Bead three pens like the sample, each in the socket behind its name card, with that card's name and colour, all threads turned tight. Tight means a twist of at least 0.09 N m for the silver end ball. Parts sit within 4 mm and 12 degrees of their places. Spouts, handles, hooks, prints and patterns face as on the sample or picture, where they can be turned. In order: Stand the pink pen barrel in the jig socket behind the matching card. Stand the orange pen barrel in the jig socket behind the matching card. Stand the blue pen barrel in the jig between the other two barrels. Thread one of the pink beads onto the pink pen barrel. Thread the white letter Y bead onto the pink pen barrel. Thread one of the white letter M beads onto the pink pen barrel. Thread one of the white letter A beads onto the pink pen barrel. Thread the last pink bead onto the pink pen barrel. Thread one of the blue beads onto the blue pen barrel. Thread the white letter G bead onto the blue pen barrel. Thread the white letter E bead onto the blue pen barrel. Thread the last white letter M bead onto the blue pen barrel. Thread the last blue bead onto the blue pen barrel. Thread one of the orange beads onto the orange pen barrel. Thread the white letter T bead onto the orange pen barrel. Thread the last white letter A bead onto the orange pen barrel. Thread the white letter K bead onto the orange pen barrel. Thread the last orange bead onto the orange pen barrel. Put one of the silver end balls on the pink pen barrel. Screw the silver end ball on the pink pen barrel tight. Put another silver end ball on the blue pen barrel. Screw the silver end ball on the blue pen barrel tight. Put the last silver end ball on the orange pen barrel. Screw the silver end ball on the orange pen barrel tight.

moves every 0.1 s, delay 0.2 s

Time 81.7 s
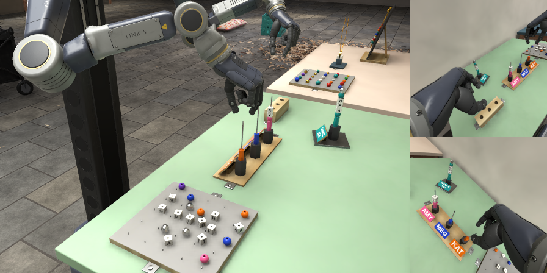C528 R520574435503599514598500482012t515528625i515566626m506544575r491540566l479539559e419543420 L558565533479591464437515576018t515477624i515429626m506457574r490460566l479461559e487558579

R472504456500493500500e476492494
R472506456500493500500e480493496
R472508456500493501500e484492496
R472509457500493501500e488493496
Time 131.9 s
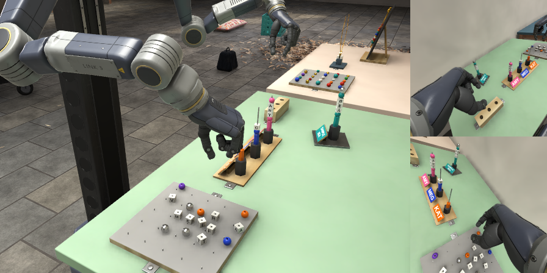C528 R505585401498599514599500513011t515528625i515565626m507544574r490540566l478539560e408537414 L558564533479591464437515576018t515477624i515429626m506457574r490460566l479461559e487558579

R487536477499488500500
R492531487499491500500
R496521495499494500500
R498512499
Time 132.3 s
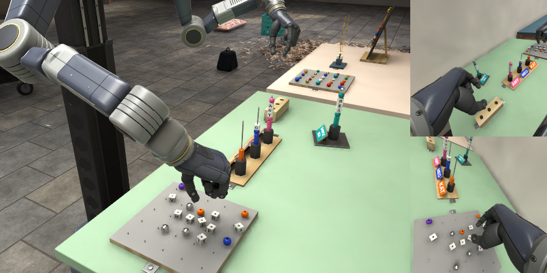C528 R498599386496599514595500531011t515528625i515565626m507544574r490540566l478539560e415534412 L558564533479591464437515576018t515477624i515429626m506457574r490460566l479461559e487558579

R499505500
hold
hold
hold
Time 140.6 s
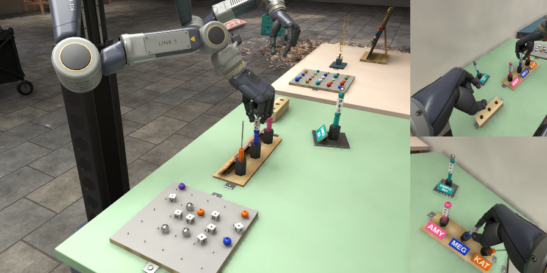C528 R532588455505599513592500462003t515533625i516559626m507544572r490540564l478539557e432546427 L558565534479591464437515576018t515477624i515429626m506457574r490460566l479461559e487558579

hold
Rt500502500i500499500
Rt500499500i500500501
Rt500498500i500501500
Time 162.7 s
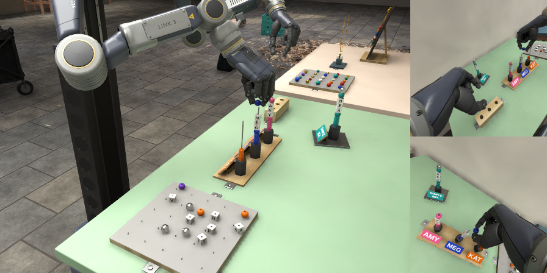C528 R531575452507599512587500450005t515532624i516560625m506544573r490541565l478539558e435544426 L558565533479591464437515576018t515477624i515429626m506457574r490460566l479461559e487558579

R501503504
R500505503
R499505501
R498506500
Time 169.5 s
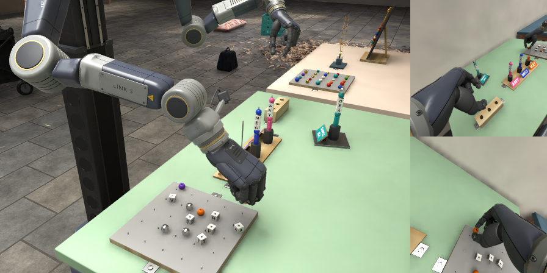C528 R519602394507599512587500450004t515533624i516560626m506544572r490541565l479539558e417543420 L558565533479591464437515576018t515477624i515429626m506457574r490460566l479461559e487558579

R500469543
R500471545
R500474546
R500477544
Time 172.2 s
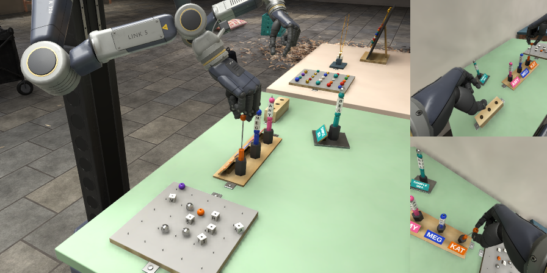C528 R521577435507599512587500450004t515533624i516560626m506544572r490541565l479539558e419547426 L558565533479591464437515576018t515477624i515429626m506457574r490460566l479461559e487558579

R499516500
R498517500
R498518500e497503503
R499518500
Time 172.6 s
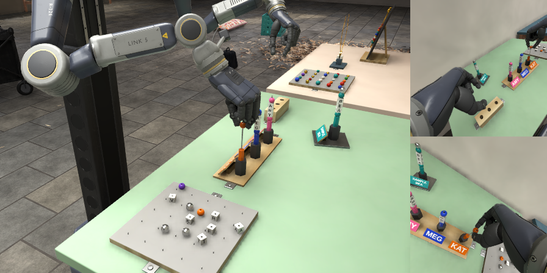C528 R521583435507599512587500450004t515533624i516560626m506544572r490541565l479539558e417549429 L558565533479591464437515576018t515477624i515429626m506457574r490460566l479461559e487558579

R499517500
R499517500
R499517500
R499512500
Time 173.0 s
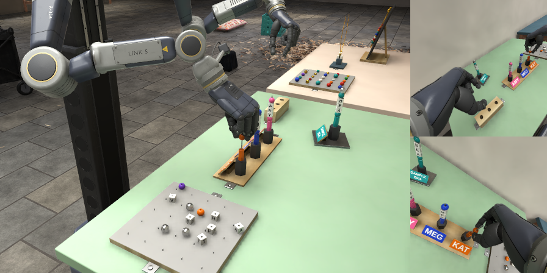C528 R520590435507599512587500450004t515533624i516560626m506544572r490541565l479539558e416551430 L558565533479591464436515576018t515477624i515429626m506457574r490460566l479461559e487558579

R499506501
R499502501
hold
hold
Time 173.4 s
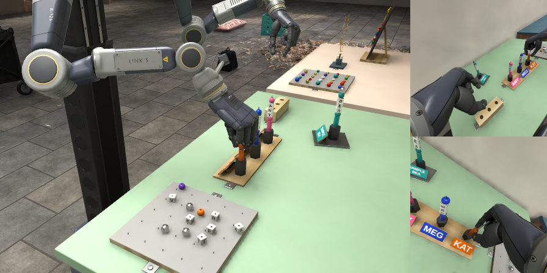C528 R520596435507599512587500450004t515533624i516560626m506544572r490541565l479539558e416552432 L558564533479591464437515576018t515477624i515429626m506457574r490460566l479461559e487558579

hold
R499499500500499500500t500501500i500499500
R499498500500498500500t500499500i500501500
R499494500t500498500i500502500
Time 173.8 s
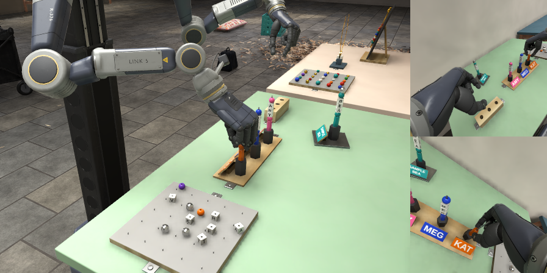C528 R520596435507599512587500450004t515533624i516560626m506544572r490541565l479539558e416552432 L558565533479591464437515576018t515477624i515429626m506457574r490460566l479461559e487558579

R498487499t500497500i500503500
R497476496500502500500t500496500i499504500e502494491
R494468489500505500500t500497500i499504500m500500501r500500501l500500501e502492489
R489470475500507500500e496492489
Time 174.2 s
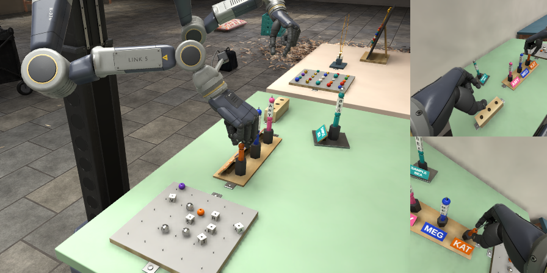C528 R520593435507599512588500452007t515531625i516561626m506544572r490541565l479539558e416551431 L558565533479591464437515576018t515477624i515429626m506457574r490460566l479461559e487558579

R484478462500508500500m500500502e490493491
R481489454500508500500e486495493
R479498452501508500500e484496496
R479505451500508500500e485497497
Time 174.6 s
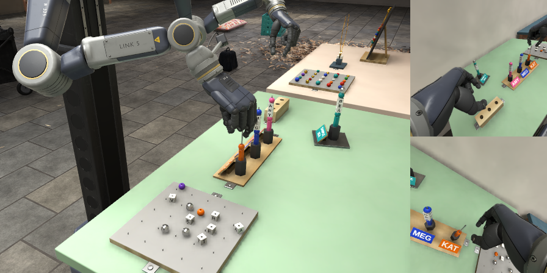C528 R517582424508599511583500444011t515528625i515565626m506544574r491541566l479539559e413548427 L558565534479591464437515576018t515477624i515429626m506457574r490460566l479461559e487558579

R480508452500509500500e487497498
R480512453500509500500e490498499
R481515454500508500500e491498499
R481519455499508500500e494498498
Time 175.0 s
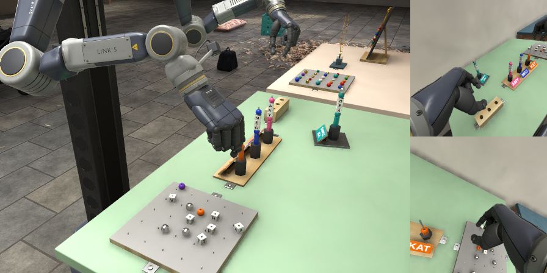C528 R507584401509599511574500432012t515528625i515565626m506544574r491541566l479539559e406547425 L558564533479591464437515576018t515477624i515429626m506457574r490460566l479461559e487558579

R482523457499509500500e496498498
R483529462500509500500
R486532469500508500500
R491530481499506500500
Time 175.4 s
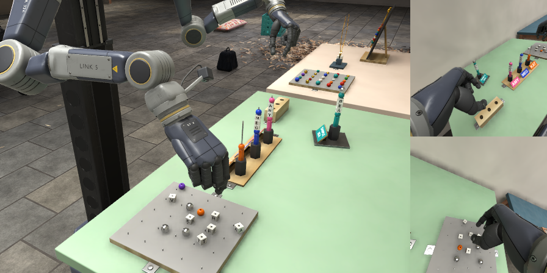C528 R501591383510599509566500425012t515528625i515565626m506544574r491541566l479539559e404546425 L558565533479591464436515576018t515477624i515429626m506457574r490460566l479461559e487558579

R496524492499504500500
R498514498
R499506500
hold
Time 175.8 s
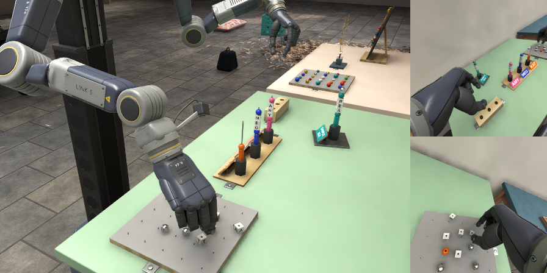C528 R497605373511599509558501419012t515528625i515565626m506544574r491541566l479539559e406548426 L558564533479591464437515576018t515477624i515429626m506457574r490460566l479461559e487558579

hold
hold
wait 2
R500500502
hold
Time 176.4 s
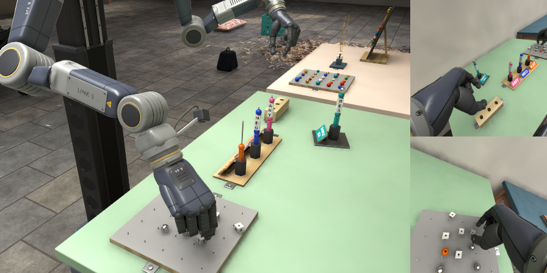C528 R497606373511599508558500419012t515528625i515565626m506544574r491541566l479539559e406548426 L558564533479591464437515576018t515477624i515429626m506457574r490460566l479461559e487558579

hold
hold
R499503501
R499508501500499500500
R499510501500498500500
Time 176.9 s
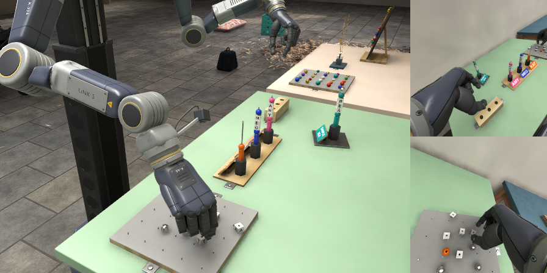C528 R497606374511599508558500419012t515528625i515565626m506544574r491541566l479539559e406548427 L558564533479591464437515576018t515477624i515429626m506457574r490460566l479461559e487558579

R499510500
R499507500
R500504500
hold
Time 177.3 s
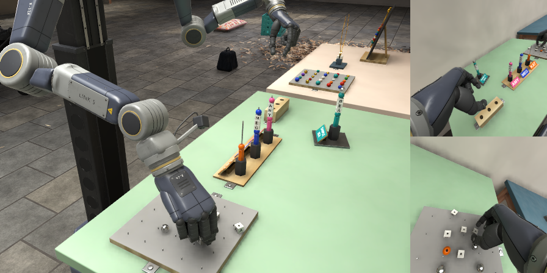C528 R497611374511599509560501420012t515528625i515565626m506544574r491541566l479539559e407548427 L558564533479591464437515576018t515477624i515429626m506457574r490460566l479461559e487558579

R499500501
hold
hold
Rt500505500i500495500
Rt500506500i501494500
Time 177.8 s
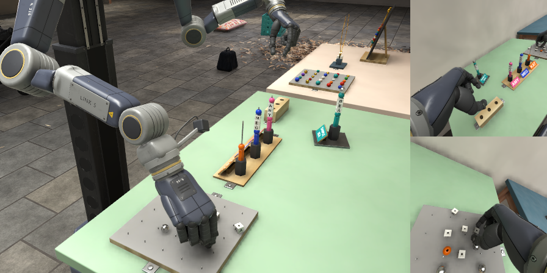C528 R497612374511599508560500420012t515528625i515565626m506544574r491541566l479539559e407548427 L558564533479591464437515576018t515477624i515429626m506457574r490460566l479461559e487558579

Rt500506500i501493500
Rt500505500i501493500
Rt500501499i500497499
Rt500502499m500500499r500500499l500500499
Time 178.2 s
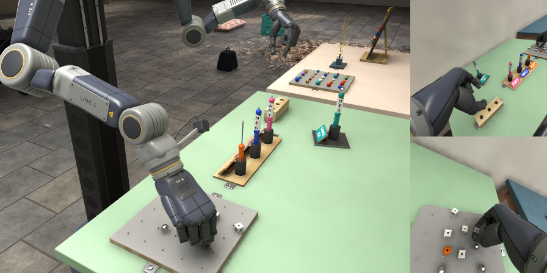C528 R497612374511599508560500420004t515533625i516560626m506544574r491541566l479539559e407548427 L558564533479591464437515576018t515477624i515429626m506457574r490460566l479461559e487558579

Rm500500498
Rr500500498l500500498
Rm500499498
hold
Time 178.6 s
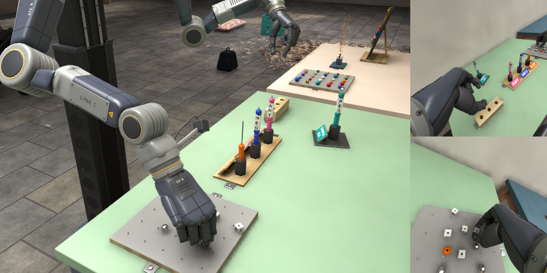C528 R497612374511599508560500420004t515533624i516559626m506544573r491541565l479539559e407548427 L558564533479591464437515576018t515477624i515429626m506457574r490460566l479461559e487558579

hold
R499496500
R499491501
R500484502500498499500e495495495
R501476504500495499500
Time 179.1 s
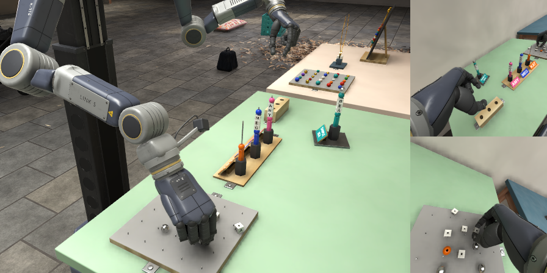C528 R497611374511599509560501420004t515533624i516559626m506543572r491541564l479539557e407548427 L558564533479591464437515576018t515477624i515429626m506457574r490460566l479461559e487558579

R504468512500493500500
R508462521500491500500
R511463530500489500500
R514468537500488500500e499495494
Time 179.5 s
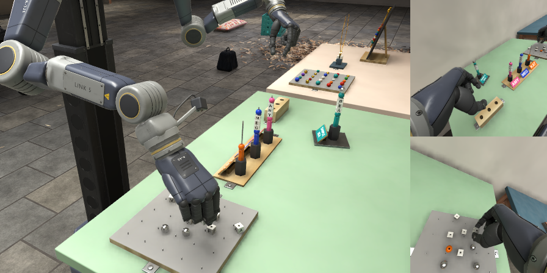C528 R499599377511599509566500425004t515533624i516559626m506543572r491541564l479539557e404546425 L558564533479591464437515576018t515477624i515429626m506457574r490460566l479461559e487558579

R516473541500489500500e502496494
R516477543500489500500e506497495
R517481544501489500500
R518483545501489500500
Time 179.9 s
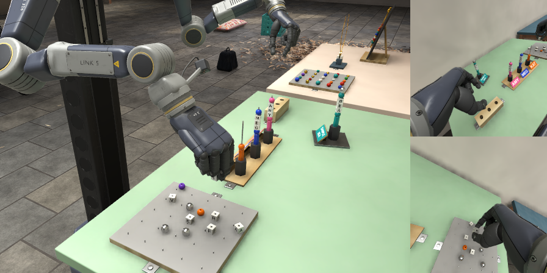C528 R505586393509599510578499437003t515533624i516559626m506543572r491541564l479539557e403545424 L558565533479591464436515576018t515477624i515429626m506457574r490460566l479461559e487558579

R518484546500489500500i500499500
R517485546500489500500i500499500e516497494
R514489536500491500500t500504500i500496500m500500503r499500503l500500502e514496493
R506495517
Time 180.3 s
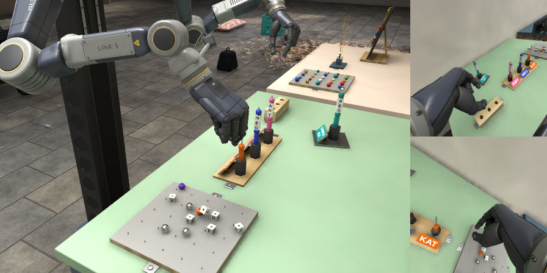C528 R512579413507599512587500451000t515535624i516557625m506543572r491541564l479539557e408545423 L558565533479591464437515576018t515477624i515429626m506457574r490460566l479461559e487558579

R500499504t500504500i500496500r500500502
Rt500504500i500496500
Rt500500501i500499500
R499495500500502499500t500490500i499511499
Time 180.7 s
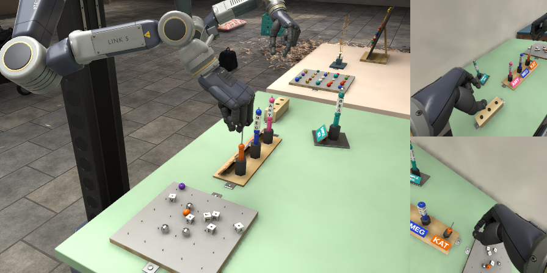C528 R515577420506599512590500456000t515539624i516553626m506543574r490541566l478539559e411544421 L558565533479591464437515576018t515477624i515429626m506457574r490460566l479461559e487558579

R499488500501505498500i498514501
R497481498503508497500i499510499
R495476495504511496500
R490484487504513495500
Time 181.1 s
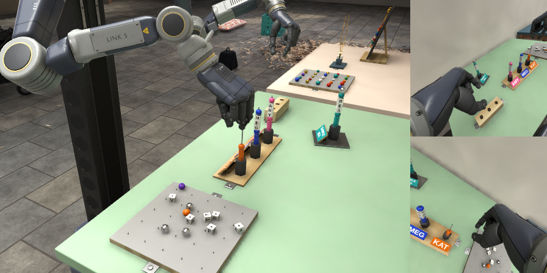C528 R515574420509599513587499451007t515531624i515563626m506543575r490541566l478539559e411544422 L558565533479591464437515576018t515477624i515429626m506457574r490460566l479461559e487558579

R485500478504514494500
R483513473504514494500e480513520
R483520474504515494500e482514523
R484524475505515494500
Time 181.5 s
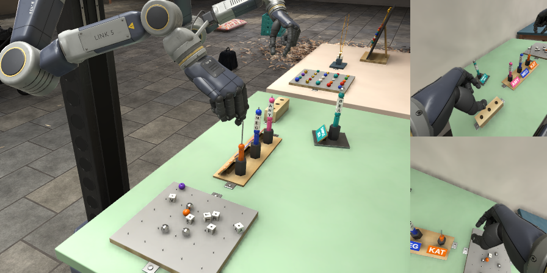C528 R510571411521596517574496433009t515529624i515563625m506543575r490541566l478539559e405549428 L558564533479591464437515576018t515477624i515429626m506457574r490460566l479461559e487558579

R485526477505515493500
R486527478504516493500
R486528479504516494500
R486529480505515494500
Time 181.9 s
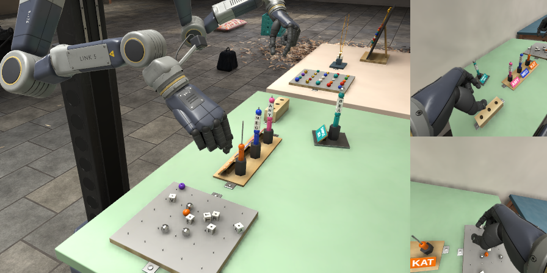C528 R505581402533593518559495419009t515529624i515563625m506543575r490541566l478539559e401554437 L558564533479591464437515576018t515477624i515429626m506457574r490460566l479461559e487558580

R486530481505515494500e501508524
R488531483504516494500e504507523
R489532485504516494500
R492529490504513495500
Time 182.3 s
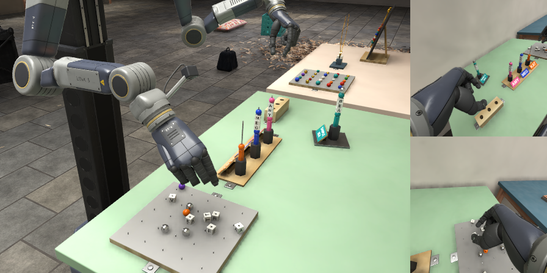C528 R500593393545588515538497408009t515529624i515563625m506543575r490541566l478539559e400559450 L558564533479591464437515576018t515477624i515429626m506457574r490460566l479461559e487558580

R495523496503510496500
R498515499501506498500
R499508500
R499503500
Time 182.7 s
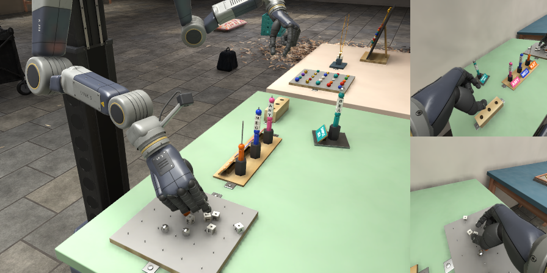C528 R498605389553584512521500402009t515529624i515563625m506543575r490541566l478539559e403561458 L558565533479591464437515576018t515477624i515429626m506457574r490460566l479461559e487558580

hold
hold
R498503500
R498507500
R499508500
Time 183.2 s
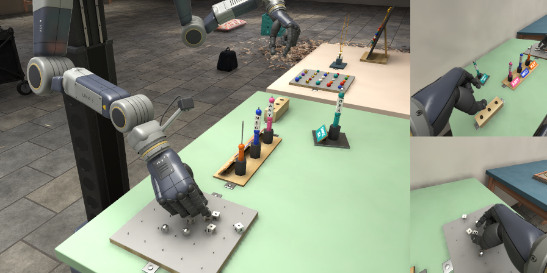C528 R498607389553584511520500402009t515529624i515563625m506543575r490541566l478539559e404561459 L558564533479591464437515576018t515477624i515429626m506457574r490460566l479461559e487558579

R499508500500500499500
R499507500
R499506501
R499503501
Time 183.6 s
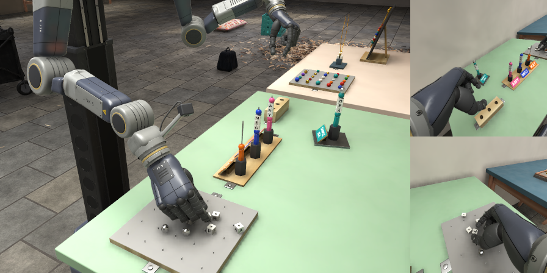C528 R498610389553584511520500402009t515529624i515563625m506543575r490541566l478539559e404561458 L558565533479591464437515576018t515477624i515429626m506457574r490460566l479461559e487558579

hold
R499500500
hold
hold
hold
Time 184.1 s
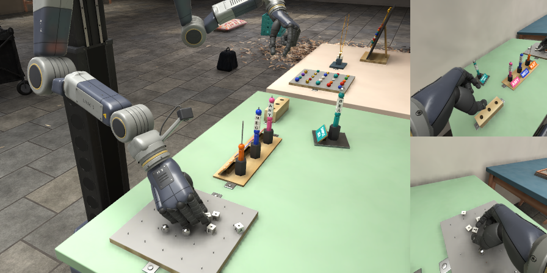C528 R498612389554584511520500402009t515529624i515563625m506543575r490541566l478539559e404561459 L558565533479591464437515576018t515477624i515429626m506457574r490460566l479461559e487558579

hold
Rt500505500i500496500
hold
Ri500496500
Rt500504500i501496500
Rt500502499i500498499m500500499
Rt500503499i500497499m500500497r500500498l501500498
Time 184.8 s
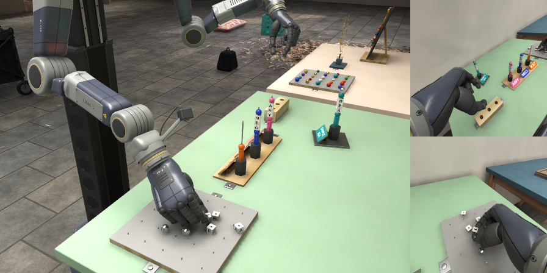C528 R498612389554584511520500402004t515533624i516560625m506543575r490541566l478539559e404561458 L558565533479591464437515576018t515477624i515429626m506457574r490460566l479461559e487558579

Rt500505499i500495499r500500497
Rm500500497l501500497
Rm500500497r500500497
hold
